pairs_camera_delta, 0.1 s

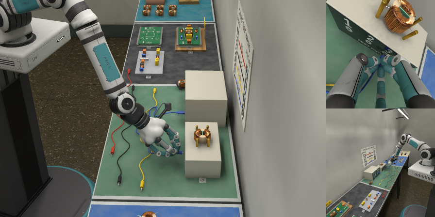R 37 142 1556, 68 62 39, -26 70 -66, 11, tips 0 -13 145, 11 -4 145, 8 11 144, -7 12 145, -13 -6 145. Base. Camera 1037, -1 -83 -55

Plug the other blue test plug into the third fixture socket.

position x=+4 y=-1 z=-1 rotation rx=+0.0 ry=+0.0 rz=-0.2 grip=-3 thumb thumb_x=+0 thumb_y=+1 thumb_z=+0 index index_x=-1 index_y=+0 index_z=-1 middle middle_x=-1 middle_y=-1 middle_z=-1 ring ring_x=+0 ring_y=-2 ring_z=-1 little little_x=+2 little_y=+2 little_z=-1 | base forward=+0 left=+0 turn_left=+0.0
